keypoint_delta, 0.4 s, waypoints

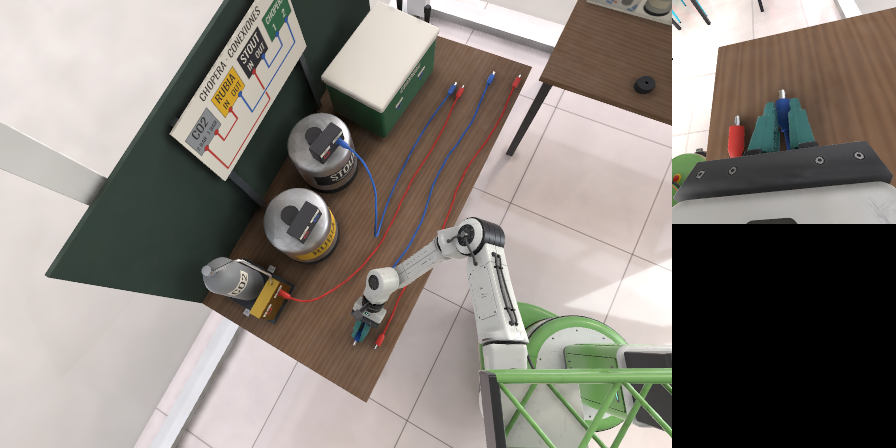R -157 1409 10, -39 60 -70, -87 0 49, 17. Base. Camera 1436, -16 95 26, 99 16 0

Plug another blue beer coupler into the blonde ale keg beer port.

R541367514412500563455500560 B500500500
